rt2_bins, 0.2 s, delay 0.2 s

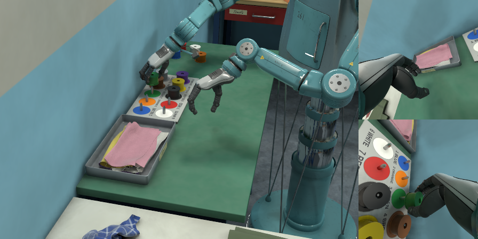R 574 -300 76, 12 -39 -91, 96 29 0, 41, tips 15 17 124, 21 73 125, 4 73 125. L 554 108 147, 13 0 -99, -99 5 -13, 50, tips 15 -15 124, 21 -79 125, 4 -79 125. Base. Camera 1188 1389 917, -34 -80 -49, -92 38 2

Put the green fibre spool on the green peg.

0 129 129 128 128 128 128 184 128 128 128 128 128 128 128 128 128 128 128 128 128 128 128 122 128 128 128 128 128 128 128 128 128 128 128 128
